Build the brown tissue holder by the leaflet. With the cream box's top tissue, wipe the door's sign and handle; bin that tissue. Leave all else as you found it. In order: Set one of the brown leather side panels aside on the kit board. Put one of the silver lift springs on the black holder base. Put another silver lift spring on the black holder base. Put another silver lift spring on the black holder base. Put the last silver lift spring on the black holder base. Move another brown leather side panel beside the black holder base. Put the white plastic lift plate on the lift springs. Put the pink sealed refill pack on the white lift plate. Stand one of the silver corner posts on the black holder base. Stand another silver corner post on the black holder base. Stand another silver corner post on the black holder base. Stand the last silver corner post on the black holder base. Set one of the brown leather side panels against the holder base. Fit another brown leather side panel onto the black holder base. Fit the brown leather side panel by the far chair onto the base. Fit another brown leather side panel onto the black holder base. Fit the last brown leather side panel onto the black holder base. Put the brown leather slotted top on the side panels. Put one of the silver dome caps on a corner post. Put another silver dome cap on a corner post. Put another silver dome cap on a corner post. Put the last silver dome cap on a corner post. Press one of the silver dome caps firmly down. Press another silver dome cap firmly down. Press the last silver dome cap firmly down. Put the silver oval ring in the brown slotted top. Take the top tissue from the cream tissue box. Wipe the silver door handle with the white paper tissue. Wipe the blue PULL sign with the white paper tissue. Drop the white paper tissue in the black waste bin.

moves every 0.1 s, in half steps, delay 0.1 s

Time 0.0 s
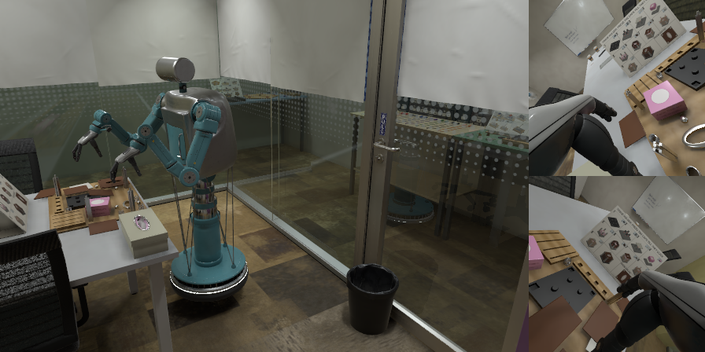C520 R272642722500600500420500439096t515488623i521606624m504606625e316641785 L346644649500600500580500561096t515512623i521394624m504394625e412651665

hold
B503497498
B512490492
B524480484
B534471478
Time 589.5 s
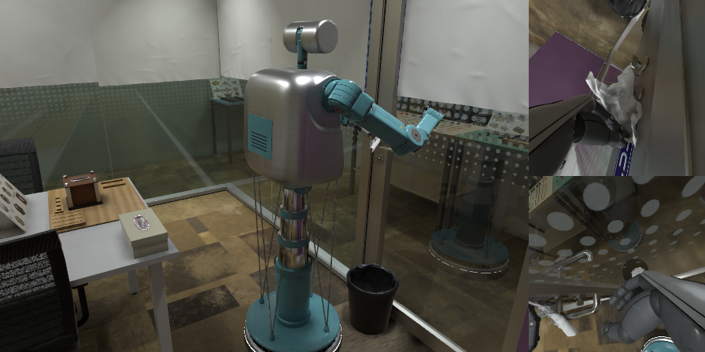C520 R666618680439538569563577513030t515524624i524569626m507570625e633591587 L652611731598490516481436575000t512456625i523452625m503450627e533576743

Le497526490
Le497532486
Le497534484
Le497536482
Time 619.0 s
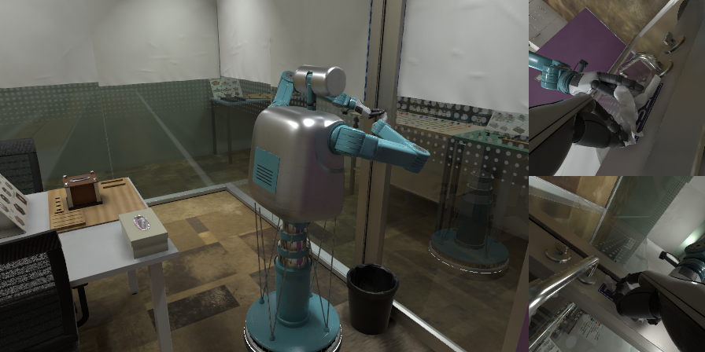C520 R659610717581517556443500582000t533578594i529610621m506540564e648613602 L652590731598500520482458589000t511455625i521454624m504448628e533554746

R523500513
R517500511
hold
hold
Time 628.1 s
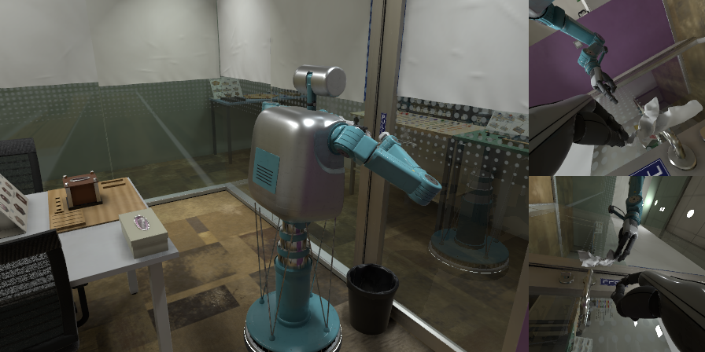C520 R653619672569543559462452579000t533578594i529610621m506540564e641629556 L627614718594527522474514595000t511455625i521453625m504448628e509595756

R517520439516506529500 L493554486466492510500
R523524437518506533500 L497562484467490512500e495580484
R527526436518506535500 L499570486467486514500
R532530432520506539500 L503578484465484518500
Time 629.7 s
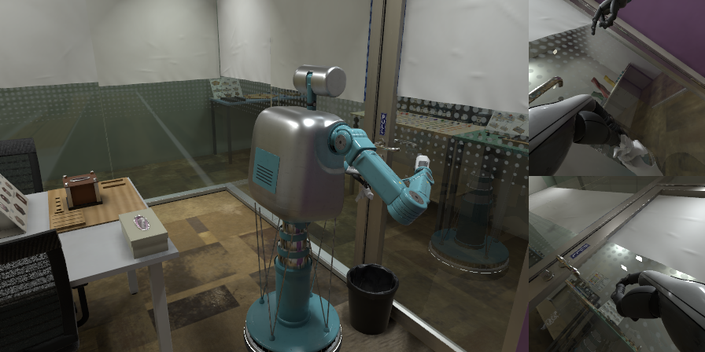C520 R670637635535557574525418552000t533578594i529610621m506540564e615628523 L632682703550587504418545536000t510454625i520453625m503448628e518659711

Lt506489497i500506498m502508496
Lt505492498i499503499
hold
hold
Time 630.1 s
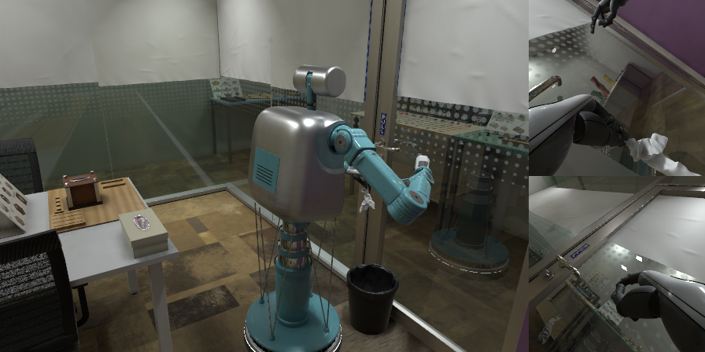C520 R670637635535557574525418552000t533578594i529610621m506540564e615628523 L632682703550587504418545536000t511455625i521453624m504448628e518659711

hold
hold
hold
hold
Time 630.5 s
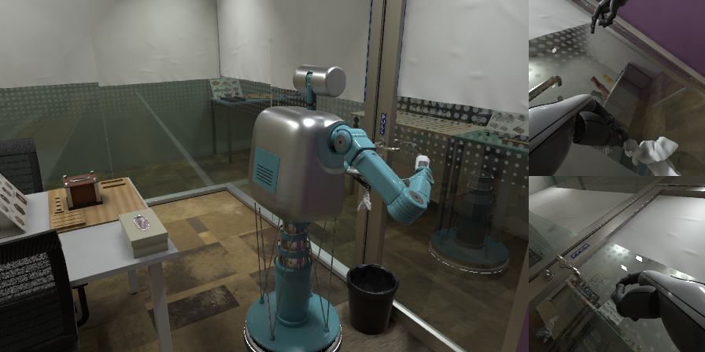C520 R670637635535557574525418552000t533578594i529610621m506540564e615628523 L632681703550587505418545536000t511455625i521453625m504448628e518659711

hold
hold
hold
hold
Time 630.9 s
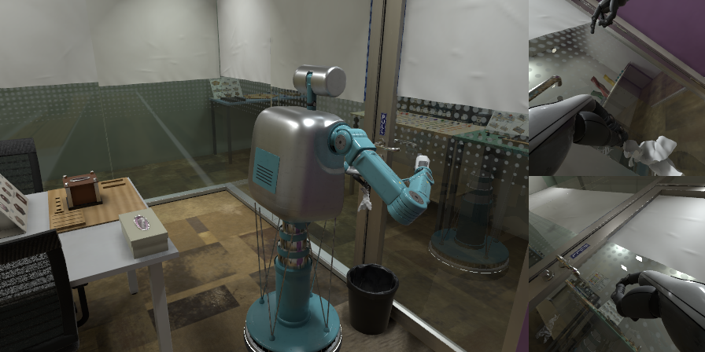C520 R670637635535557574525418552000t533578594i529610621m506540564e615628523 L632681703550587505418545536000t511455625i521453625m504448628e518659711

hold
hold
hold
hold
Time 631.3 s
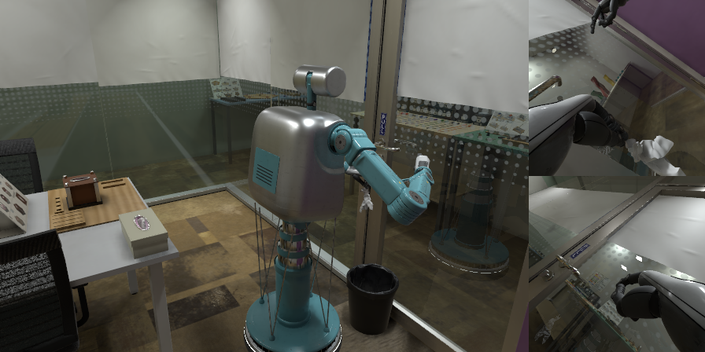C520 R670637635535557574525418552000t533578594i529610621m506540564e615628523 L632681703550587505418545536000t511455625i521453625m504448628e518659711

hold
hold
hold
hold
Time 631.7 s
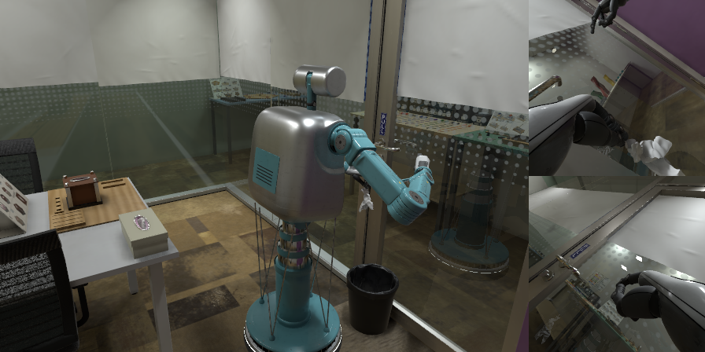C520 R670637635535557574525418552000t533578594i529610621m506540564e615628523 L632681703550587505418545536000t511455625i521453625m504448628e518659711

hold
hold
hold
hold
hold
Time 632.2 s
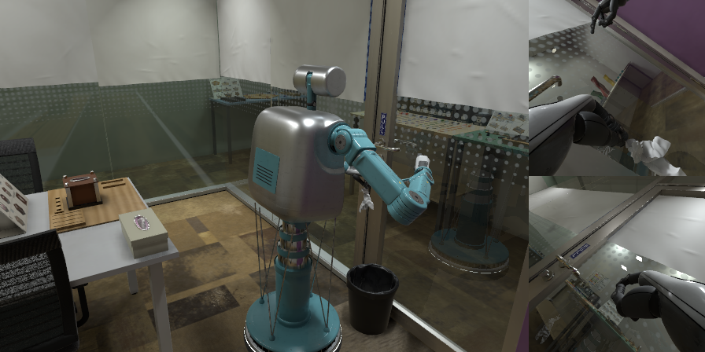C520 R670637635535557574525418552000t533578594i529610621m506540564e615628523 L632681703550587505418545536000t511455625i521453625m504448628e518659711

hold
hold
hold
hold
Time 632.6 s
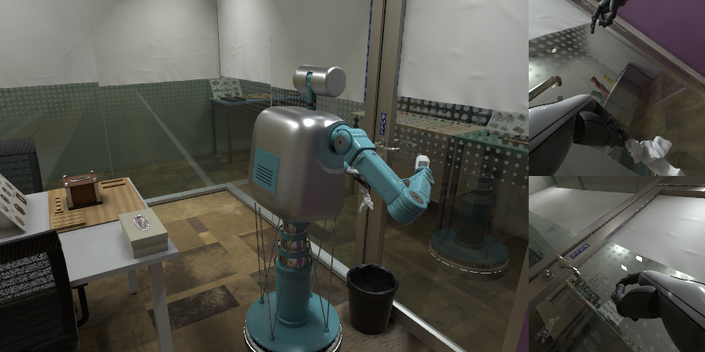C520 R670637635535557574525418552000t533578594i529610621m506540564e615628523 L632681703550587505418545536000t511455625i521453625m504448628e518659711

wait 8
R500502500
R500510500e500508500 L500508500e503518474
R502522500e502520500 L500522500498500500500e507540450
R502536500e502534500 L500538498e511556443
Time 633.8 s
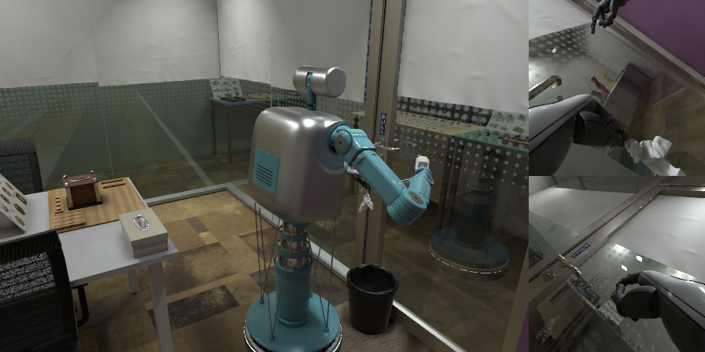C520 R670638635535558574525418552000t533578594i529610621m506540564e615629523 L632683703550587504418545536000t511455625i521453625m504448628e519660709

R502548502500500502500e502542502 L500548500e511560447
R500556502e500548502 L500556500e511558449
R500552500e498546502 L500554500e512554459
R500546500e500544500 L500546500e510550469
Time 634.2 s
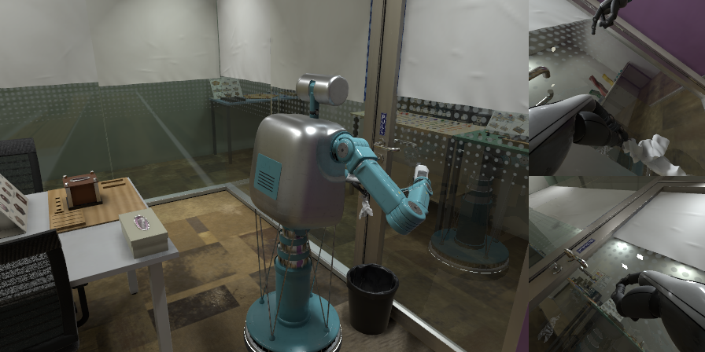C520 R671650635535558574525418552000t533578594i529610621m506540564e615640524 L632695703550587503418545536000t511455625i521453625m504448628e521675696

R500542502e502542500 L500542500e511548475
R500542500e502542500 L500542500e511548477
R500542500e500542500 L502542500e511548477
R500544500e500542500 L500544500500500502500e511546477
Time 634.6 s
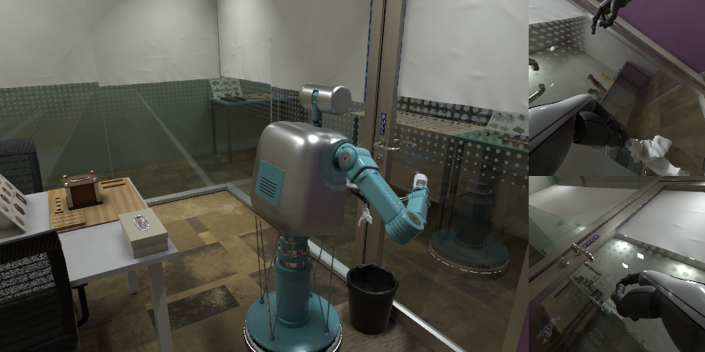C520 R671659635535558574525418552000t533578594i529610621m506540564e615649523 L632704703549587504418545536000t511455625i521453625m504448628e523685690

R500542500e500542500 L500542500e511544477
R500542500e500540500 L500542500e509544477
R500540500e500540500 L500538500e509544477
R500540500e500540500 L500538500e511544475
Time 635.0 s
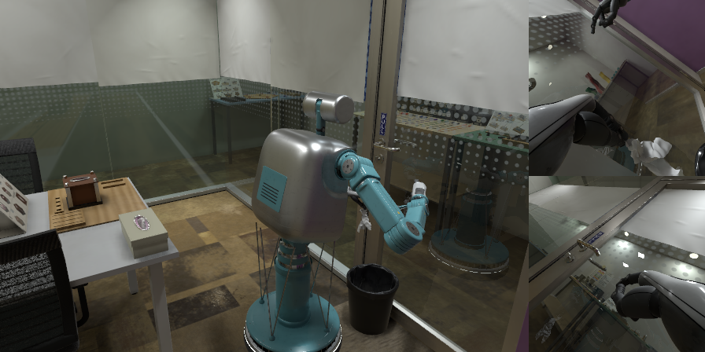C520 R671668635535558574525418552000t533578594i529610621m506540564e615658524 L632713703549587504418545536000t511455625i521453625m504448628e525695686

R498536500e498540500 L500538500e513542473
R498528500e500536498 L500530500e515540473
R500516498500500498500e500524498 L500516500502500498500e515530473
R500504498 L502504500e511512479
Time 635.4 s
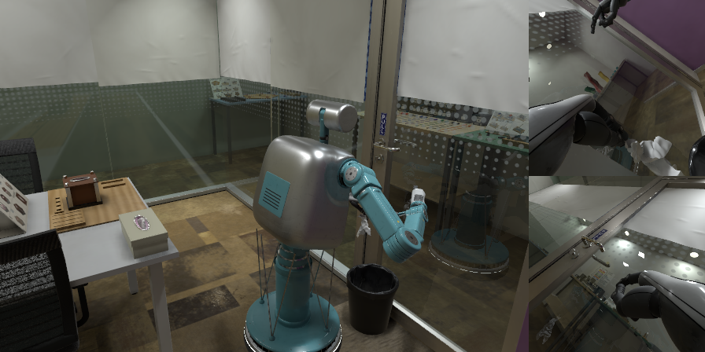C520 R670674635535558574525418552000t533578594i529610621m506540564e615665523 L632719703549587504418545536000t511455625i521453625m504448628e528703680

hold
L500500500
hold
hold
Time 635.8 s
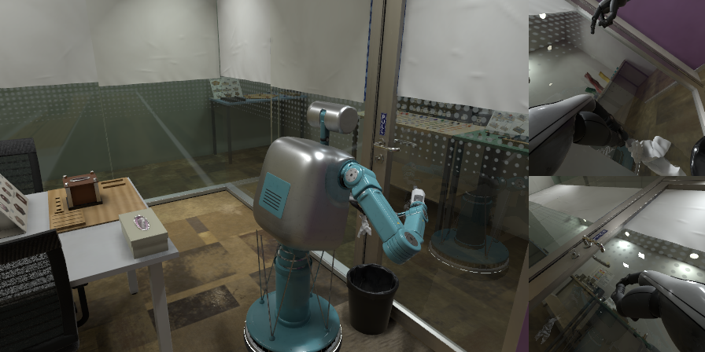C520 R670674635535557574525418552000t533578594i529610621m506540564e615665523 L632719703550587504418545536000t511455625i521453625m504448628e529703679

hold
L509522483500504504500e493502520
L518546467502510508500e490504543
L524564455505514510500e495504556
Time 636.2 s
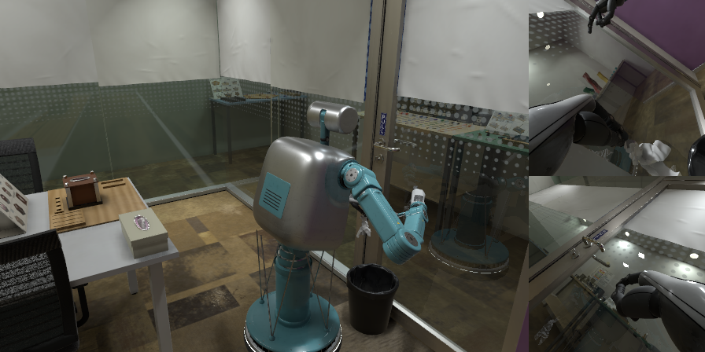C520 R670674634535558574525418552000t533578594i529610621m506540564e615665523 L634724699547588503418542539000t511455625i521453625m504448628e528703683

L525572449505516510500t505490497i499505498e504502564
L525576447505518512500t505489497i499506498e516498565
L525578449505518512500t505488496i499506497m501509495e526494565
L520580459504514508500t505486495i499507497e529492562
